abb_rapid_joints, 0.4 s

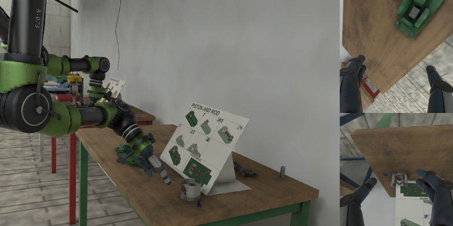R joints -7 -15 102 -53 -92 -43, 420 -318 93, 43 -31 -85, 48 88 -8, 85, tips 0 -52 146, 12 50 147, -12 50 147. L joints 0 37 56 0 -104 0, 727 221 180, 48 0 -88, -88 0 -48, 126, tips 0 75 145, 12 -74 147, -12 -74 147. Torso joints 786. Base. Camera -348 -836 451, 83 53 -17, 55 -84 6
T_ROB_R: MoveAbsJ [-7.0,-15.2,101.7,-52.9,-92.0,-42.8], vmax, fine, tool0;
T_ROB_R: g_MoveTo 85.0;
T_ROB_R: Set_thumb [0.0,-51.6,145.8];
T_ROB_R: Set_index [11.5,50.5,146.8];
T_ROB_R: Set_middle [-11.5,50.5,146.8];
T_ROB_L: MoveAbsJ [0.0,37.0,55.9,0.0,-104.3,0.0], vmax, fine, tool0;
T_ROB_L: g_MoveTo 126.1;
T_ROB_L: Set_thumb [0.0,75.2,145.4];
T_ROB_L: Set_index [11.5,-74.1,146.5];
T_ROB_L: Set_middle [-11.5,-74.1,146.5];
Set_torso [786.2];
Set_base [0.0,0.0,0.0];

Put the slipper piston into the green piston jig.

T_ROB_R: MoveAbsJ [-7.3,-9.2,84.0,-67.9,-81.4,-18.9], vmax, fine, tool0;
T_ROB_R: g_MoveTo 85.3;
T_ROB_R: Set_thumb [0.0,-51.7,146.1];
T_ROB_R: Set_index [11.5,50.8,146.8];
T_ROB_R: Set_middle [-11.5,50.9,146.8];
T_ROB_L: MoveAbsJ [0.0,37.1,55.8,0.0,-104.2,0.0], vmax, fine, tool0;
